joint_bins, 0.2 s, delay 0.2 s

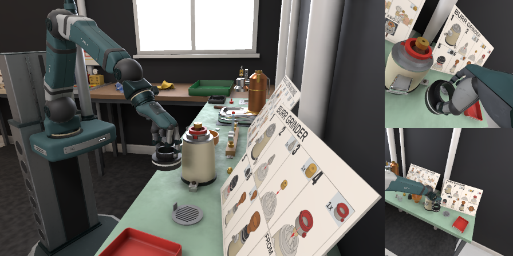R joints 1 18 100 25 0, 645 6 932, 0 0 -100, 100 -1 0, 33, tips 15 16 124, 15 83 125, 6 45 63. Torso joints 484. Base. Camera 1123 -459 1225, -60 73 -33, 78 63 -2

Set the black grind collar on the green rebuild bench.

128 136 132 116 128 46 128 128 128 128 128 128 128 128 128 128 128 128 128
